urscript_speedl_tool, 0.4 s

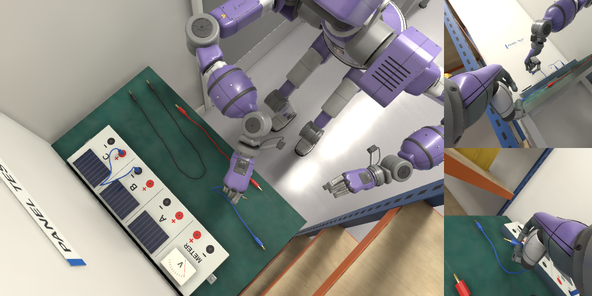R 29 1027 172, -20 92 -34, -30 -38 -87, 1, tips 17 35 106, 19 56 108, 7 46 62, -10 43 55. L 302 1081 197, -77 57 -27, 54 82 19, 11, tips 18 -29 106, 18 -66 107, 6 -43 74, -10 -40 66. Base. Camera 1123, -1 96 29, 100 1 0

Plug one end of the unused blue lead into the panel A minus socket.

speedl(in_tool([-0.124, -0.012, -0.029, -0.21, -0.38, -0.56]), a=5) # right
rq_move(254) # right
set_thumb([0.000, 0.000, 0.000]) # right
set_index([0.000, 0.000, 0.000]) # right
set_middle([0.000, 0.000, 0.000]) # right
set_ring([0.000, 0.000, 0.000]) # right
speedl(in_tool([0.000, 0.000, 0.000, 0.00, 0.00, 0.00]), a=5) # left
rq_move(225) # left
set_thumb([0.000, 0.000, 0.000]) # left
set_index([0.000, 0.000, 0.000]) # left
set_middle([0.000, 0.000, 0.000]) # left
set_ring([0.000, 0.000, 0.000]) # left
set_base([0.000, 0.000, 0.000])
